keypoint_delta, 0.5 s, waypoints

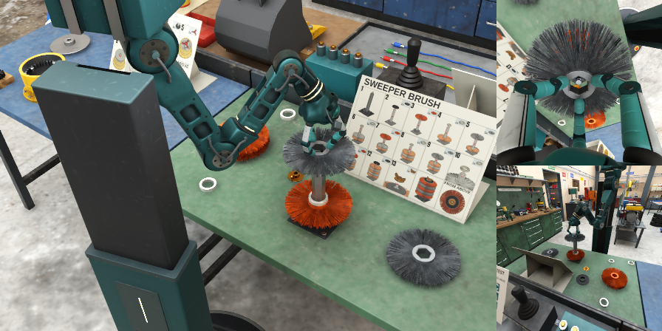R 110 948 1134, 0 100 -1, -99 0 14, 42, tips 0 -28 150, 26 15 152, -26 15 151. Base. Camera 1217, -5 66 75, 100 7 0

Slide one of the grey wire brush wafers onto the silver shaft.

R508611499484501501515501496t500525488i465480477m534480478 B500500500
